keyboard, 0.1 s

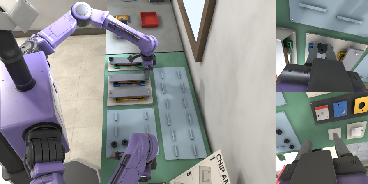R 12 898 385, 0 100 0, 6 0 -100, 63. L 46 1002 996, 0 100 0, 7 0 -100, 25. Base. Camera 1879, 0 76 66, 100 0 0

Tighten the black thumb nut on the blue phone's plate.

L> e13 x8
